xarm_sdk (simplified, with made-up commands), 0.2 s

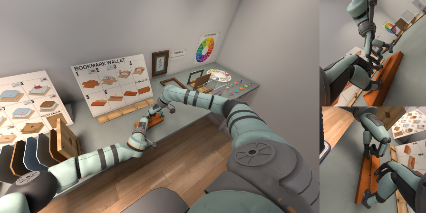R 486 -284 28, -8 -16 -98, 45 87 -17, 30, tips 13 10 91, 13 69 92, 5 37 62. L 480 -215 37, 47 -34 -81, -66 48 -58, 0, tips 15 -23 102, 16 -27 66, 5 -30 61. Base. Camera 123 -46 579, 57 -41 -72, -53 -85 6
right.set_servo_cartesian([485.7, -284.0, 28.0, -170.0, 0.3, 152.6])
right.set_gripper_position(320)
right.move_thumb(13.1, 10.1, 90.7)
right.move_index(12.8, 69.3, 91.6)
right.move_middle(4.9, 36.7, 62.4)
left.set_servo_cartesian([480.0, -215.5, 36.9, -144.2, 0.1, -125.9])
left.set_gripper_position(0)
left.move_thumb(14.9, -22.8, 101.7)
left.move_index(16.0, -27.2, 66.3)
left.move_middle(4.7, -29.9, 60.8)
base.move(0.0, 0.0, 0.0)

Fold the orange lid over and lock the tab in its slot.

right.set_servo_cartesian([486.4, -284.7, 26.8, -169.9, 0.2, 152.6])
right.set_gripper_position(322)
right.move_thumb(13.1, 10.0, 90.1)
right.move_index(12.1, 69.6, 91.3)
right.move_middle(4.9, 36.7, 62.1)
left.set_servo_cartesian([481.8, -216.2, 32.5, -144.0, 0.2, -125.9])
left.set_gripper_position(37)
left.move_thumb(13.6, -12.5, 103.6)
left.move_index(16.0, -27.0, 66.6)
left.move_middle(4.7, -29.4, 61.0)
base.move(0.1, 0.0, 0.0)
